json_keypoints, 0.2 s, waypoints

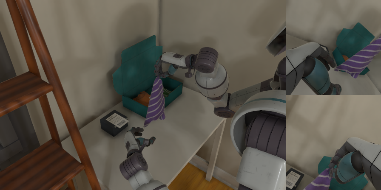R 615 -17 405, 50 2 -87, 87 2 50, 0, tips 23 53 151, 31 70 154, 6 65 152. L 550 166 175, 2 -91 -41, -100 -2 0, 54, tips 21 -21 153, 30 -95 154, 5 -96 154. Base. Camera 7 776 999, 55 -60 -58, -74 -67 -1
{"right": {"points": [554.8, -19.0, 508.7, 606.1, -16.8, 399.8, 623.5, -16.4, 409.8], "thumb": [22.6, 52.6, 150.9], "index": [30.8, 70.0, 154.1], "middle": [5.7, 65.1, 151.9]}, "left": {"points": [546.8, 275.3, 224.3, 512.4, 165.2, 174.5, 586.7, 167.1, 174.6], "thumb": [21.2, -20.6, 152.8], "index": [29.7, -95.0, 154.4], "middle": [5.5, -95.8, 154.3]}, "base": [0.0, 0.0, 0.000]}

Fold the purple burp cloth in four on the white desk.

{"right": {"points": [553.7, -21.3, 508.5, 605.5, -17.5, 399.8, 622.7, -16.3, 409.9], "thumb": [23.6, 67.5, 144.6], "index": [29.6, 55.4, 148.2], "middle": [5.9, 63.0, 150.9]}, "left": {"points": [546.8, 275.3, 224.4, 512.1, 165.2, 174.5, 586.9, 167.1, 174.6], "thumb": [21.0, -20.4, 152.8], "index": [29.7, -94.8, 154.4], "middle": [5.5, -95.5, 154.1]}, "base": [0.0, 0.1, 0.000]}
